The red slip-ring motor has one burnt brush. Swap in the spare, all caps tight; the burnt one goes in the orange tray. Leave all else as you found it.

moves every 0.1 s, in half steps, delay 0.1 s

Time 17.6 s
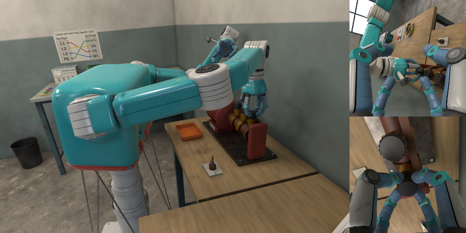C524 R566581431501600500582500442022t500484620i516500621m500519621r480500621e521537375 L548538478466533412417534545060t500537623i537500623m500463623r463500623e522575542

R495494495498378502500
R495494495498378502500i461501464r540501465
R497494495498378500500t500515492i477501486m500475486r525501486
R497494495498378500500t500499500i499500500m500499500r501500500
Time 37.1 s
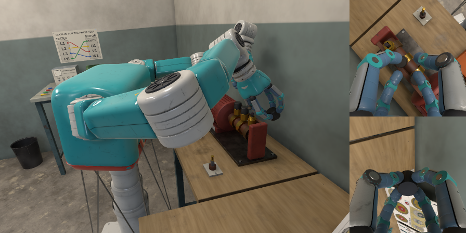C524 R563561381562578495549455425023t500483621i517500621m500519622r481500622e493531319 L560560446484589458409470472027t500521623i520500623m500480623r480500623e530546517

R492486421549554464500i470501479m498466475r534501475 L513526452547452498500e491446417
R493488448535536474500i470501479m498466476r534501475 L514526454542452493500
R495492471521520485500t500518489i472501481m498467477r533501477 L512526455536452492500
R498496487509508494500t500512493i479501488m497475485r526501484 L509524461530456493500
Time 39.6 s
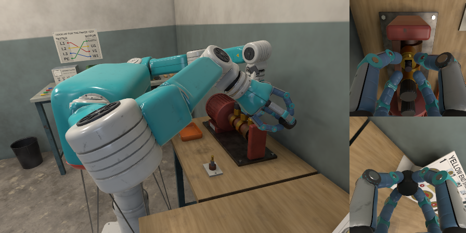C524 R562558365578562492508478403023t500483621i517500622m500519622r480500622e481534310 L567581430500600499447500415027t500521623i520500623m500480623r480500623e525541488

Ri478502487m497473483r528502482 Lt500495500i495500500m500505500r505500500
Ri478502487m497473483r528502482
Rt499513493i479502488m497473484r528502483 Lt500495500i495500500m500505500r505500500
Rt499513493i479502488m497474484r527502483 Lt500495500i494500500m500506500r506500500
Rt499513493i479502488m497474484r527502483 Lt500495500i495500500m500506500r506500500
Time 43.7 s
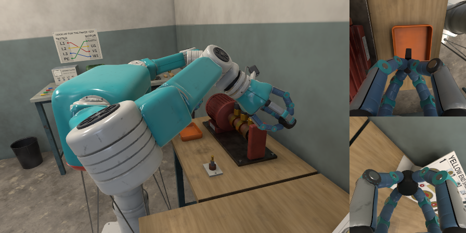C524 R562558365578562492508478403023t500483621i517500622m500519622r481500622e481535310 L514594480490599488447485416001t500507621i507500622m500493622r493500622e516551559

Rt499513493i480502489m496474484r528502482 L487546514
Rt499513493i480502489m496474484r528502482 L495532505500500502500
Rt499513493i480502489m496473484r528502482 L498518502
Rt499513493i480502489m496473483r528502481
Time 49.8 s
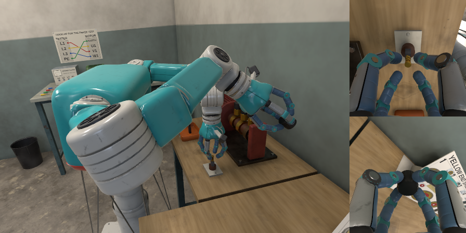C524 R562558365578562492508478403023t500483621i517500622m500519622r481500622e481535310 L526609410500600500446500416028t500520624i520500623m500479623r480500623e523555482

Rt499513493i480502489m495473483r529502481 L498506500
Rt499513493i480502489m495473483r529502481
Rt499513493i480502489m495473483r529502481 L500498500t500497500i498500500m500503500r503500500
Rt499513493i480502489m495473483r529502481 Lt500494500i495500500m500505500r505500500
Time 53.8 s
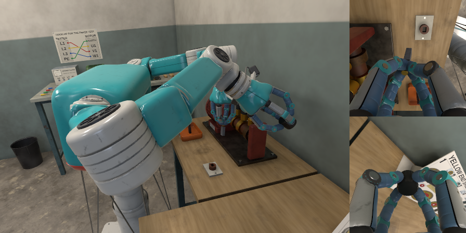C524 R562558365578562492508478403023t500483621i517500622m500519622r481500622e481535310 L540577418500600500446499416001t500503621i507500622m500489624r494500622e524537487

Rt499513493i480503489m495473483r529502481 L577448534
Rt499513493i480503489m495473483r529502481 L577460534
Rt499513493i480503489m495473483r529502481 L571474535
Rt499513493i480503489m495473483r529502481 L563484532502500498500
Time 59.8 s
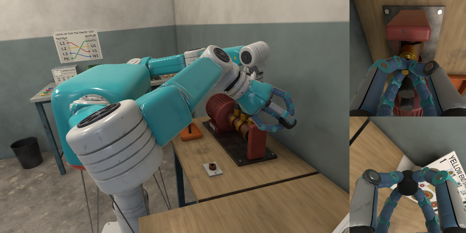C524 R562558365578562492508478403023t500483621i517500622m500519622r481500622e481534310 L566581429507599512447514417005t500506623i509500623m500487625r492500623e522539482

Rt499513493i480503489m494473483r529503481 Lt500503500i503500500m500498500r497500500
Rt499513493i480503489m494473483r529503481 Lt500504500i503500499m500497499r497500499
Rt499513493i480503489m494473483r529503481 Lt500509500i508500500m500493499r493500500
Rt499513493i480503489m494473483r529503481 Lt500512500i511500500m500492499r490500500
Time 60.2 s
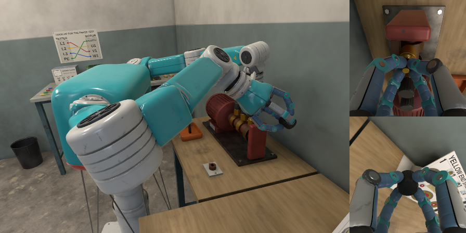C524 R562558365578562492508478403023t500483621i517500622m500519622r481500622e481534310 L566581429507599512447514417013t500511623i513500623m500484624r488500623e522539482

Rt499513493i480503489m494473483r529503481 Li508500500m500495499
Rt499513493i480503489m494473483r529503481
Rt499513493i480503489m494473483r529503481
R497498504496496499500t499513493i480503489m494473483r529503481 L498494502
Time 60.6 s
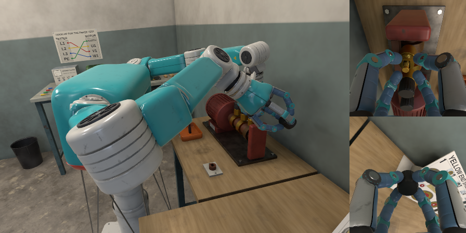C524 R562558365578562492508478403023t500483621i517500622m500519622r481500622e481534310 L566581429507599512447514417027t500520623i520500623m500479623r480500623e522539482

R498500514490488500500t499513493i480503489m494473483r529503481 L498488502i500500501
R501502531483478503500t499513493i480503489m494473483r529503481 L498480502
R502506547475470504500t499513493i480503489m494473483r529503481 L497470506498500500500
R502510565468462508500t499513493i480503489m494473483r529503481 L493462517494502497500
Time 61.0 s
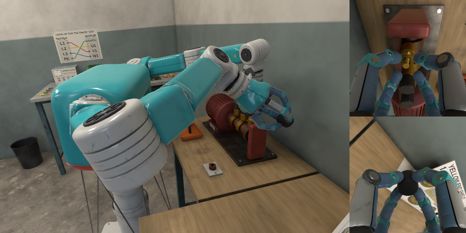C524 R562559373577563497526464410023t500483621i517500622m500519622r481500622e484535312 L565576430507599511447513416028t500520623i521500624m500479623r479500623e522537483

R503512582463454514500t499513493i480503489m494473483r529503481 L487458536489502494500
R505510586462454520500t499513493i480503489m494473483r529503481 L482464556481500491500e532484616
R504510578465456524500t499513493i480503489m494473483r529503481 L475472571478500488500
R503508572467458526500t499513493i480503489m494473483r529503481 L469478580476502487500
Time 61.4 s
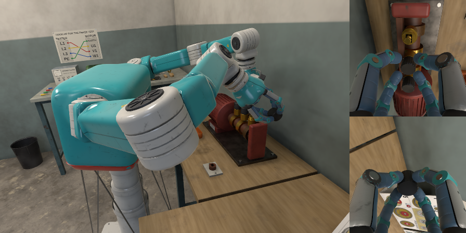C524 R563562388568573503555451433023t500483621i517500622m500519622r481500622e496533322 L562570440514599499447507416028t500520623i520500624m500479623r479500623e528534505

R505510574464454532500t499513493i480503489m494473483r529503481 L465478591472504487500
R506510578460448540500t499513493i480503489m494473483r529503481 L461476601468504484500
R505510582464442542500t499513493i480503489m494473483r529503481 L460476607467502482500
R506510580468440543500t499514492i478503487m494471481r531503479 L458478606467502482500
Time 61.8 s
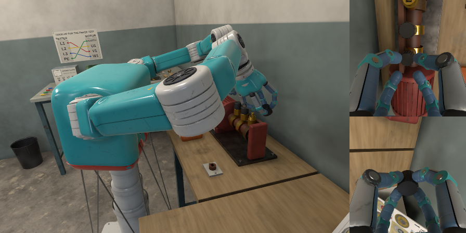C524 R564566407540591503590461480023t500483621i517500622m500519622r481500622e509529340 L554565463528593474445493417028t500520623i520500624m500479623r479500623e525538539

R506512576472438540500t499513493i480503489m494473483r529503481 L458478606468504484500e437544647
R506514576479436539500t499513493i480503489m494473483r529503481 L460478607468504484500e417542642
R506518570483434536500t499513493i480503489m494473483r530503481 L464478609467502482500
R503518562486434530500t499513493i480503489m494473483r530503481 L463478605467502482500
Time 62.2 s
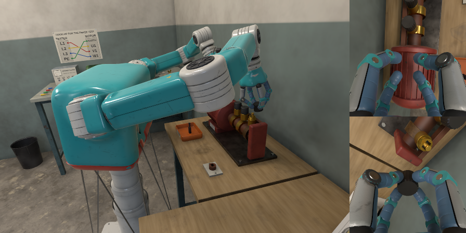C524 R565569421515599501596485523023t500483621i517500622m500519622r481500622e517530362 L547562483537581455442482420028t500520623i520500624m500479623r479500623e506546570

R502518547492438523500t499513493i480503489m494473483r529503481 L465480593472502485500
R503516537495444515500t499513493i480503489m494473483r529503481 L472482578478502488500
R502512523498456510500t499513493i480503489m494473483r529503481 L480488553483502491500
R500506512499470506500t499513493i480503489m494473483r529503481 L488492532491500494500
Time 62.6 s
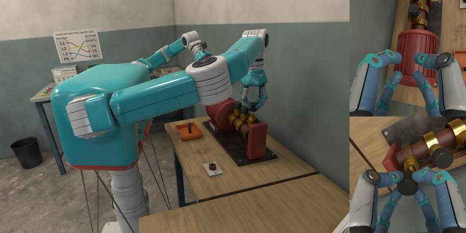C524 R565573430501600500580499560023t500483621i517500622m500519622r481500622e520533375 L541558499544568441439474425028t500520623i520500624m500479623r479500623e479544587

R499502504500484502500t499513493i480503489m494473483r529503481 L493494515496500497500
Rt499513493i480503489m494473483r529503481
R500498500t499513493i480503489m494473483r529503481
Rt499513493i480503489m494473483r529503481
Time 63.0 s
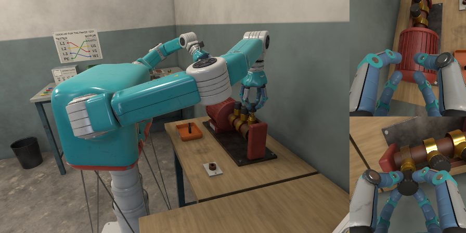C524 R566574430500600500575500566023t500483621i517500622m500519622r481500622e520534376 L541558501545566440439474425028t500520623i520500624m500479623r479500623e475542589

Rt499513493i480503489m494473483r529503481
R498500500t499513493i480503489m494473483r529503481
R500504500t499513493i480503489m494473483r529503481
R500506500t499513493i480503489m494473483r529503481
R500508502t499513493i480503489m494473483r529503481
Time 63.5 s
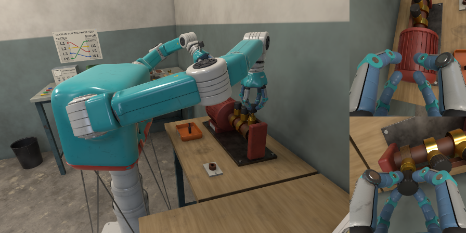C524 R566575430500600500576500566023t500483621i517500622m500519622r481500622e520534376 L541558501545566440439474425028t500520623i520500624m500479623r479500623e475542589

R500508502t499513493i480503489m494473483r530503481
R500510500t499513493i480503489m494473483r530503481
R498510500t499513493i480503489m494473483r529503481
R498508500t499513493i480503489m494473483r529503481
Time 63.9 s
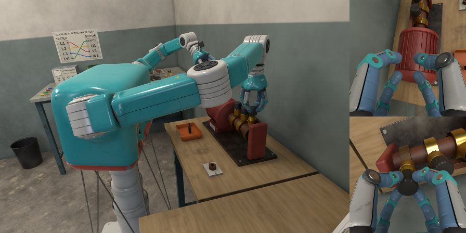C524 R566578430500600500576500566023t500483621i517500622m500519622r481500622e520536375 L541558501545566440439474425028t500520623i520500624m500479623r479500623e475542589

R498508500t499513493i480503489m494473483r529503481
R498508500t499513493i480503489m494473483r529503481
R498508500t499513493i480503489m494473483r530503481
R498506500t499513493i480503489m494473483r530503481
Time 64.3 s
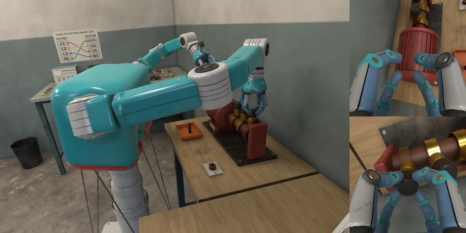C524 R566580430500600500576500566023t500483621i517500622m500519622r481500622e521537375 L541558501545566440439474425028t500520623i520500624m500479623r479500623e475542589

Rt499513493i480503489m494473483r529503481
Rt499514492i479503487m494471481r531503479
Rt499513493i480503489m494473483r530503481
Rt499513493i480503489m494473483r530503481
R498498502500508500500t499513493i480503489m494472483r530503481
R500498502500548500500t499513493i480503489m494472483r530503481
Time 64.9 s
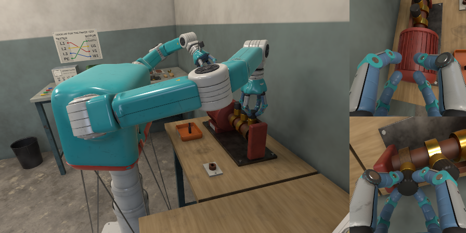C524 R566581430500600500580500560023t500483621i517500622m500519622r481500622e521537375 L541558501545566440439474425028t500520623i520500624m500479623r479500623e475542589

R500498502500594500500t499513493i480503489m494472483r530503481
R500498502502616498500t499513493i480503489m494473483r530503481
R500498502502620498500t499513493i480503489m494473483r530503481
R500498502502620500500t499516491i477503486m494469480r533503477
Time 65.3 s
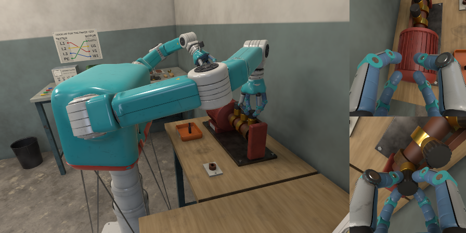C524 R566581431500600500598500482023t500483621i517500622m500519622r481500622e520536375 L541558501545566440439474425028t500520623i520500624m500479623r479500623e475542589

R502498502502620500500t499515492i478503487m494471481r531503479
R502498502500620498500t499513493i480503489m494473483r530503481
R502498502500620498500t499516491i477503486m494470480r533503477
R502498500502620498500t499518489i474503483m494467476r535503474
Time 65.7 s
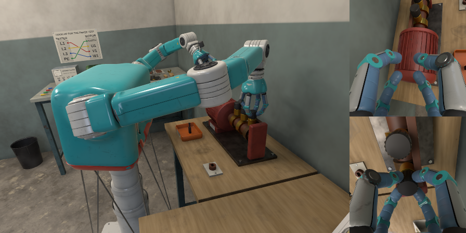C524 R566581431500600499557500418023t500483621i517500622m500519622r481500622e520535376 L541558501545566440439474425028t500520623i520500624m500479623r479500623e475542589

R502498500502620498500t499521487i471503480m495464473r538502470
R502498500502620498500t499520487i471503480m495464473r537502471
R502498500502622498500t499521486i471503479m495464472r536503472
R500498498502620498500t499520487i471503480m495464473r535503474
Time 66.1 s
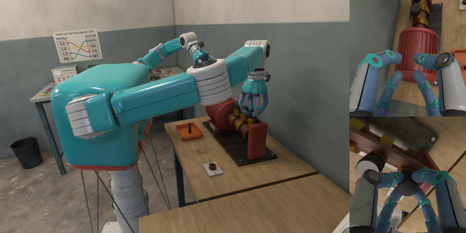C524 R567581431500600500462500407023t500483621i517500621m500519622r481500622e520534376 L541558501545566440439474425028t500520623i520500624m500479623r479500623e475542589

R500498498502620498500t499521487i470503479m495463472r537503472
R500498498500620498500t499521486i469503478m495462470r538502469
R500498498500622498500t499519488i473503481m495465474r535503473
R500498498502620498500t499521486i470503478m495463472r537503472
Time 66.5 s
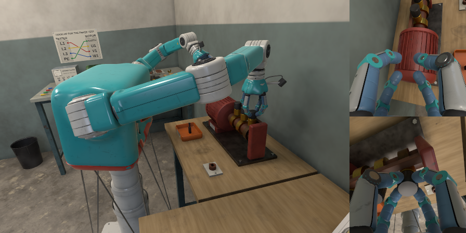C524 R567581430500600500408500461023t500483621i517500621m500519622r481500622e520533376 L541558501545566440439474425028t500520623i520500624m500479623r479500623e475542589

R498498498502620498500t499521486i469503478m495463471r538503470e497488495
R498498500502620498500t499521486i469503478m495462470r538502469
R498496500500620498500t499521486i469503478m495463471r537503471
R498496500500620500500t499519488i472503481m494466475r535503474
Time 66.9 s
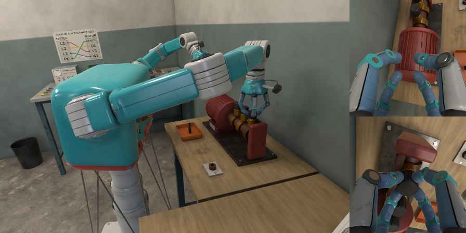C524 R566581430500600500411500546023t500483621i517500621m500519622r481500622e519530375 L541558501545566440439474425028t500520623i520500624m500479623r479500623e475542589

R498498500502620500500t499518489i474503483m494467476r534503476
R498496500502622498500t499519488i472503481m495464473r536503472
R498496500500622498500t499516491i477502486m498470481r531502479
R498498502500620498500t500506497i491501496m498489495r512501494
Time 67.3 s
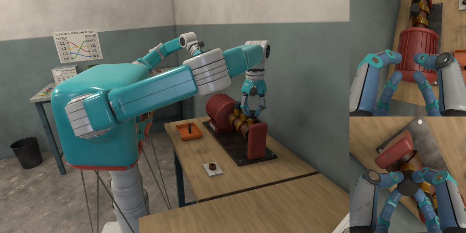C524 R566581430500600500491500600023t500483621i517500622m500519622r481500622e518528375 L541558501545566440439474425028t500520623i520500624m500479623r479500623e475542589

R498496502500612498500t500499500i501500500m500501500r499500500
R500498500500572500500t500498500i502500500m500502500r498500500
R500498500500520500500t500497500i503500500m500502500r498500500
R500494500500454500500
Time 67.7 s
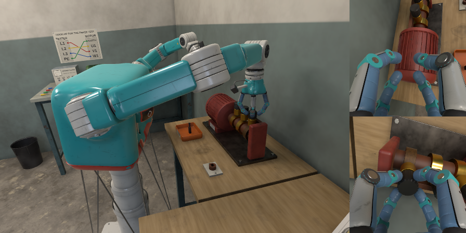C524 R566581430500600500531500595029t500480622i520500622m500522622r478500622e518527376 L541558501545566440439474425028t500520623i520500624m500479623r479500623e475542589

R498490500500406500500m500501500r499500500
R498490502498384502500
R498492500498380502500i502500500m500501500r499500500
R498494502498378500500t500498501i503500501m500502501r498500501
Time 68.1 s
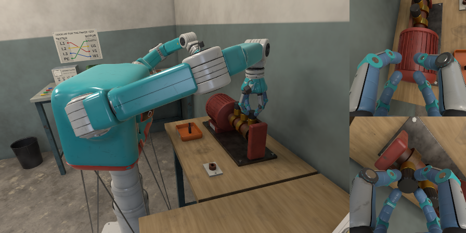C524 R566580430500600500446500584031t500479621i522500622m500523622r477500622e519528376 L541558501545566440439474425028t500520623i520500624m500479623r479500623e475542589

R498496500498378500500t500497501i503500501m500502500
R498496500498378500500r498500501
R500498502498378502500t500497501i502500500m500502500r498500500
R500498500498378502500i502500500
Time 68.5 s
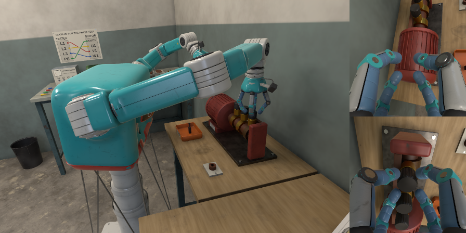C524 R566580430500600499401500510036t500476623i525500623m500525623r475500623e519531376 L541558501545566440439474425028t500520623i520500624m500479623r479500623e475542589

R498498500500380500500r499500500
R498498500500380500500
R498496502498378500500
R498496502498378500500
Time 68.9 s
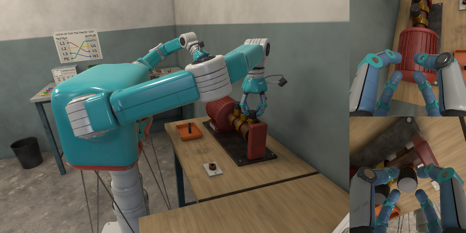C524 R566579430500600500422500438037t500475623i526500623m500526623r475500623e520533375 L541558501545566440439474425028t500520623i520500624m500479623r479500623e475542589

R498498502498380502500
R498498500498380502500
R498498500500380500500
R498496500500380500500
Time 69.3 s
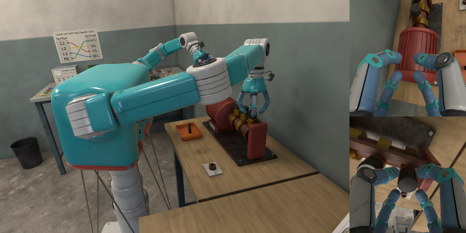C524 R566580430500600500511500401037t500475623i526500623m500526623r475500623e520534375 L541558501545566440439474425028t500520623i520500624m500479623r479500623e475542589

R500496500498378500500
R500498500498378502500
R498498502498378502500
R498498500500380500500
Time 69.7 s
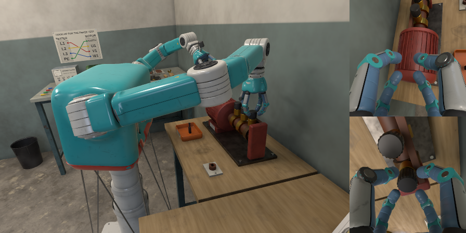C524 R566580431500600500578500437037t500475623i526500623m500526623r475500623e520536376 L541558501545566440439474425028t500520623i520500624m500479623r479500623e475542589

R498498500500380500500
R498498500498380500500
R498500500498378500500t500504500i497500500m500497500r504500500
R498504500498378502500t500505500i496500500m500496500
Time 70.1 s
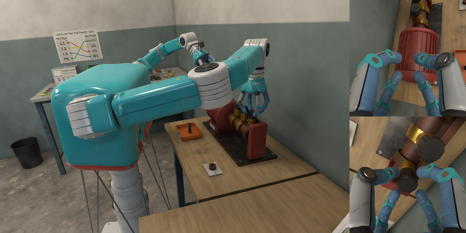C524 R566580431500600500598500521036t500475623i525500623m500525623r475500623e520537375 L541558501545566440439474425028t500520623i520500624m500479623r479500623e475542589

R498506500498388502500m500496500r505500500
R498502502500430500500t500505500i496500500m500496500r505500500
R498498500500472500500t500504500i496500500m500496500r505500500
Rt500499500i496500500m500496500r500500499
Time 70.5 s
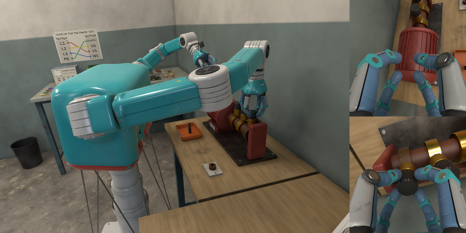C524 R566581430500600500573500568027t500480623i521500623m500521623r479500624e521538375 L541558501545566440439474425028t500520623i520500624m500479623r479500623e475542589

Rt500506497i493500497m500492497r509500496
R500498502t500518490i477500487m500476486r525500486
Rt500522488i473500483m500472482r530500482
R498496500500528498500t500520489i475500485m500474484r528500484
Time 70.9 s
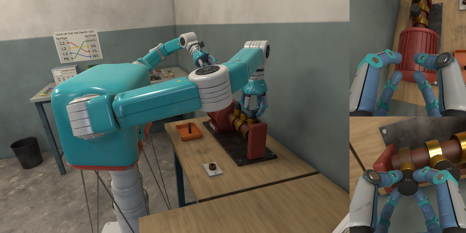C524 R566581430500600500573500568024t500482622i518500622m500519622r481500622e521538375 L541558501545566440439474425028t500520623i520500624m500479623r479500623e475542589

R498496502500574498500r527500484
R500496502502608498500t500519490i476500486r526500485
R500496500502620500500t500518490m500475486
R498496500502620500500t500519489i475500485m500474485r527500484
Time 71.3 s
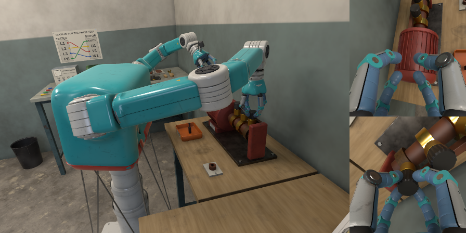C524 R566581430500600500600500507023t500482622i518500622m500519622r481500622e521537375 L541558501545566440439474425028t500520623i520500624m500479623r479500623e475542589

R498496500500620498500t500518490i477500486m500476486r525500485
R498496500500622498500i477500487
R498496500502622498500r525500486
R498496500502622498500
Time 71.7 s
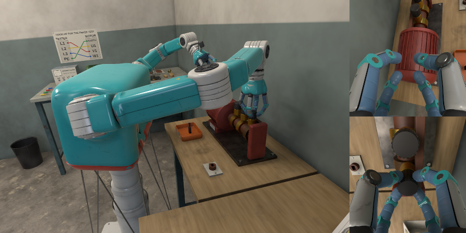C524 R566581430500600500568500427023t500482622i518500622m500519622r481500622e520536375 L541558501545566440439474425028t500520623i520500624m500479623r479500623e475542589

R498496500502622498500
R498496500502622498500
R498496500500620498500
R498496500500620500500
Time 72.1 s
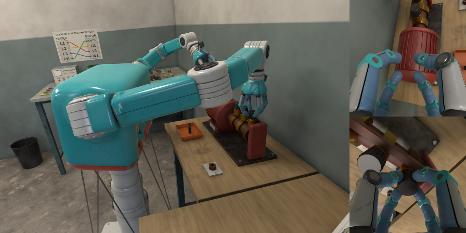C524 R566581430500600500486500401023t500482622i518500622m500519622r481500622e520535375 L541558501545566440439474425028t500520623i520500624m500479623r479500623e475542589

R498496500502622500500
R498496500502622498500e496486497
R498496500500622498500
R498496500500620498500
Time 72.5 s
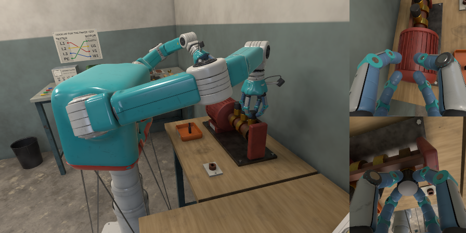C524 R566581430500600500414500449023t500482622i518500622m500519622r481500622e520533375 L541558501545566440439474425028t500520623i520500624m500479623r479500623e475542589

R498496500502620498500
R498496500502622498500
R498496500500622500500
R498496500500620500500
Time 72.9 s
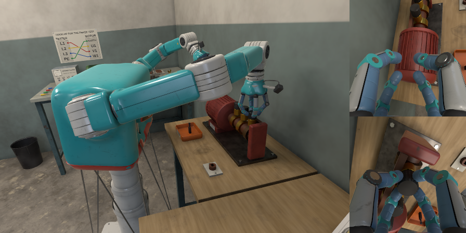C524 R566581430500600500406500535023t500482622i518500622m500519622r481500622e519531375 L541558501545566440439474425028t500520623i520500624m500479623r479500623e475542589

R498496500502620500500
R498496500502622498500
R498496500500622498500
R498496500500622500500t500509496i488500494m500487494r513500494
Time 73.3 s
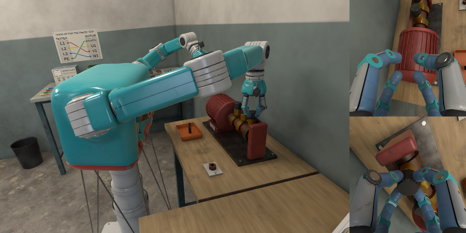C524 R566582430500600500468500595023t500482622i518500622m500519622r481500622e519529376 L541558501545566440439474425028t500520623i520500624m500479623r479500623e475542589

R500496500502622500500t500499500i499500500m500499500r501500500
R500496500502594498500t500498500i501500500m500501500r499500500
R498496500500548498500t500498500i502500500m500503500r498500500
R498494500500486500500t500497500i503500500m500503500r497500500
